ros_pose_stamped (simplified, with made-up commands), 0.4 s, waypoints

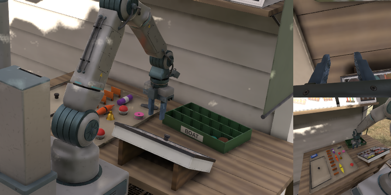R 512 13 95, 0 0 -100, -8 -100 0, 42. Base. Camera -867 -867 895, 76 51 -41, 58 -81 7
pose: {position: {x: 0.5125, y: 0.0125, z: 0.0946}, orientation: {x: 0.999, y: -0.041, z: -0.001, w: 0.000}}
gripper: {position: 0.0424}
base: {forward: 0.0000, left: 0.0000, turn_left: 0.000}

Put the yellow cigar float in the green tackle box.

pose: {position: {x: 0.4380, y: 0.1557, z: 0.0931}, orientation: {x: 1.000, y: -0.018, z: 0.000, w: 0.001}}
